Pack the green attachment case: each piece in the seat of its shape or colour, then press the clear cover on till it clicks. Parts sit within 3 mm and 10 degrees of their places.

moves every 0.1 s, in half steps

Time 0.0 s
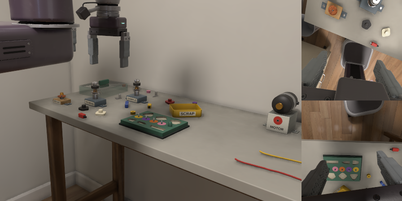C516 R472537464500600499412500547094e461416437 L421533527500600500589500454094e395422491

R498498499 L499498497
B504501498
B513502494
B525504488
B537506481
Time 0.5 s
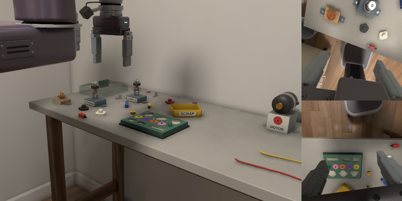C516 R475536468500600500413500549094e463416441 L425532532501600501588500452094e398422496

B548508476
B555508473
B559509471
B560509470
B558509471
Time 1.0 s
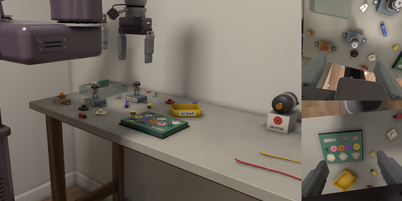C516 R491537490500600499418500558094e475416462 L449533559500600500582500443094e416422523

B553508474
B546507477
B536505482
B524504487
R497498492 L496496494 B512502494
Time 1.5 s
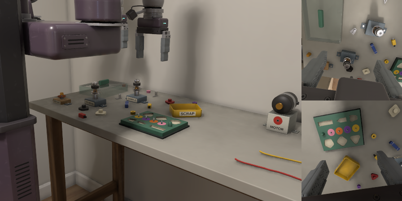C516 R503537502499600499423500563094e486416476 L466533574500600500578500437094e432422542

hold
hold
hold
hold
hold
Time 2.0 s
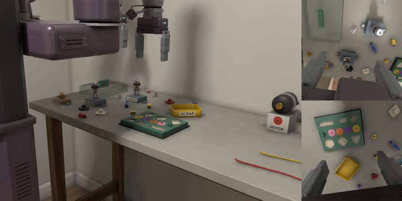C516 R503537502500600499423500563094e486416477 L465533573500600500578500437094e432422543

hold
hold
hold
hold
hold
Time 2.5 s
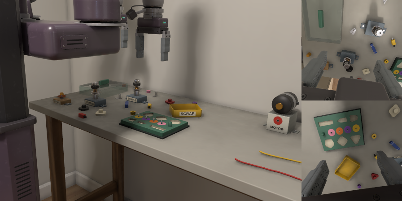C516 R503537502500600499423500563094e486416477 L465533573500600500578500437094e432422543

R510508512 L479506501
R523520527500500500485 L454516502
R537532543 L426526502
R549540555500500500472 L405534503
R556546563 L394536502
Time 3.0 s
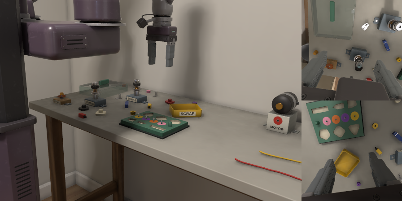C516 R511543510499600499423500563065e493423486 L451538574501600500578500437094e427422546

R559548566501500498486 L390536502
R561550567 L392536503
R561548567504500497492 L392538503
R561550567 L392538503
R561548567 L393538501
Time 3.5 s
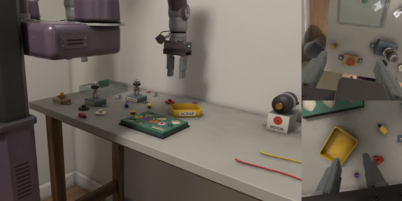C516 R528558531499600499423500563043e505440500 L420550575501600500578499437094e414425555

R561548567 L404534500499500502500
R561548566 L420528501
R561550566 L444518501
R560548565503502499500 L467510499
R552542557
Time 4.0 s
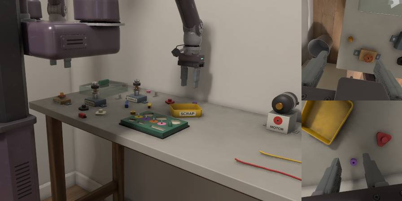C516 R544571548499600499423500564043e513462509 L404556576500600500578500437094e402430562

R541532544 L496500498
R526520528
R515510514
R506504505
R502500501501500498500 L499498497
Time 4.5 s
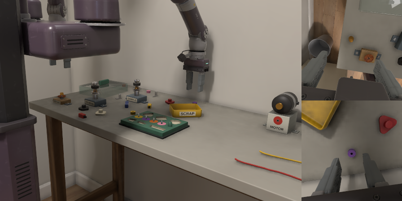C516 R549576554499600500423500564043e516474512 L404556576500600500578500437094e402430562

hold
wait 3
R499496497 L499496497
hold
hold
hold
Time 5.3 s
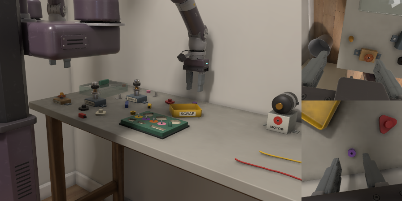C516 R549576554500600500423500564043e516474512 L404555575500600500578500437094e402430562

R501512498
R504526502
R505544503
R504552502
R503546499
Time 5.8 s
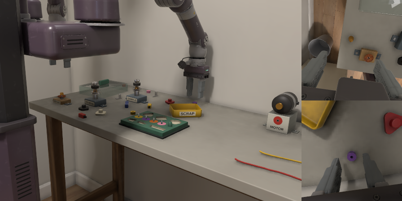C516 R550584555500600499423500564043e516484512 L404555576500600500578500437094e402430562

R501534498
R499524497
R499516497
hold
hold
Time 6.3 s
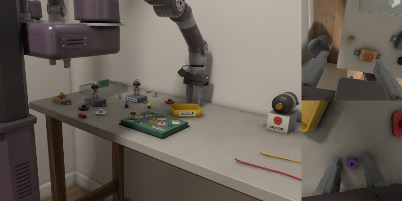C516 R550590555500600500423500564043e516490512 L404555575500600500578500437094e402430562

R499498497
R499498497500500500460
R499498497500500500460
R498498499501500498468
hold
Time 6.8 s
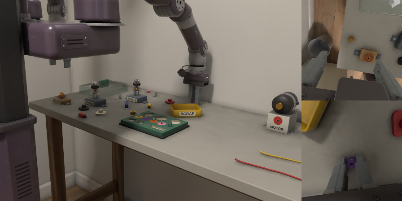C516 R550590555500600500423500564020e516490512 L404555575500600500578500437094e402430562

hold
hold
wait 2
R498478495
R494458490
R476448471
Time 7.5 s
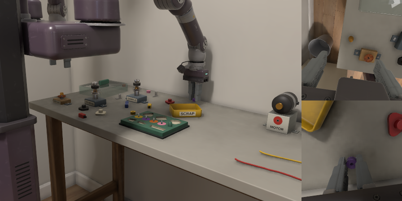C516 R549585554501600501423500564020e516484512 L404556576500600500578500437094e402430562

R457450448499500502500
R442458427
R432470416
R428480411
R428488411
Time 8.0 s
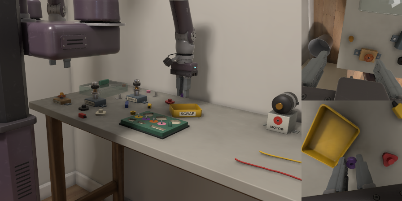C516 R533577534501600501423500564020e512460507 L404555575500600500578500437094e402430562

R428490411
R426490410
R426490410
R426492410
R428492409e475476474
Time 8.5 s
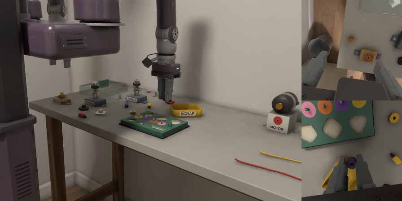C516 R516574513500600501423500564020e506449500 L404555575500600500578500437094e402430562

R429494412e478482476
R435500419e486492489 Le502500501
R443506430
R459514451
R476518471
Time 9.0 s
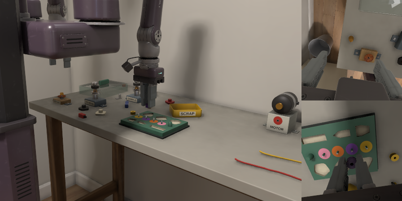C516 R500576494500600500423500564019e502448497 L404555575500600500578500437094e402430562

R489516486
R498512495
hold
hold
hold
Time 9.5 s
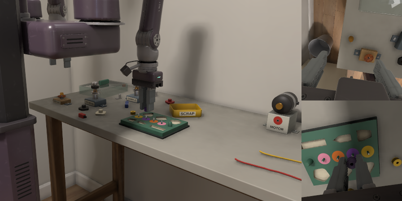C516 R499578493500600500423500564019e502451497 L404555576500600500578500437094e402430562

R496508498
R496518500
R497518501
R500514500
R499512497
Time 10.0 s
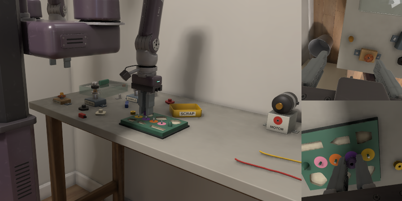C516 R499582493500600500423500564019e503455499 L404556576500600500578500437094e402430562

R499510497
hold
hold
hold
R499506497
R499512497
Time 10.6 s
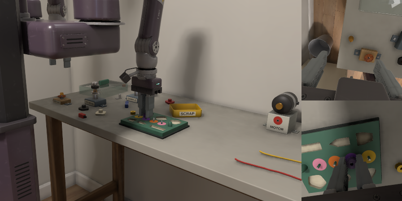C516 R499584493500600500423500564019e503457499 L404555575500600500578500437094e402430562

R501512498
R501506498501500498510
R499502497501500498508
R499500497500500500500
hold
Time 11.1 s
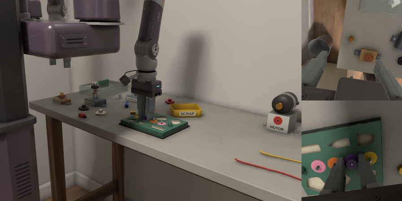C516 R499585493500600500423500564027e503459500 L404555575500600500578500437094e402430562

R499496497
R499480497
R501462503
R508454520
R514454540500500500505
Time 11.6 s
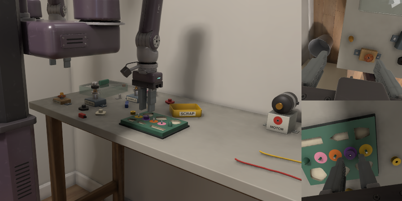C516 R500578496500600500423500564028e502452499 L404555575500600500578500437094e402430562

R524462565
R532472585500500500503e495476524 Le501500498
R536482595e498490526
R538488596500500500503e497504525
R538488596e496512522 Le499500502
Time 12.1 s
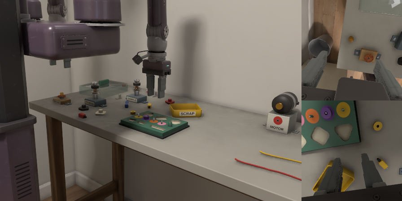C516 R509572519500600499423501564039e500447504 L404556576500600500578500437094e402430561

R538488596
R538492596502500501500
R537494598
R535494597
R535496593
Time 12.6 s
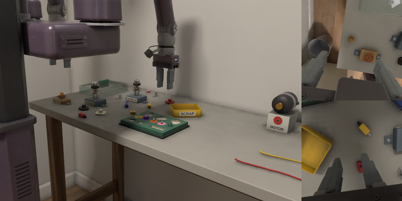C516 R518571546500600499423500564039e500454511 L404555576500600500578500437094e402430562

R530504579
R526510561
R516514537
R506512514
R501508503 L500498496
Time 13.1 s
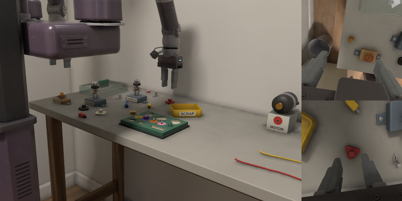C516 R523574558500600500423500564039e502464517 L404556576500600500578500437094e402430562

hold
hold
hold
R503512499
R506526501
R507542504
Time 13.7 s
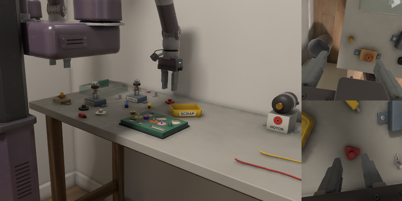C516 R523577558500600500423500564039e502467517 L404556575500600500578500437094e402430562

R505550503
R502546501
R501534498
R499522497
R499514497
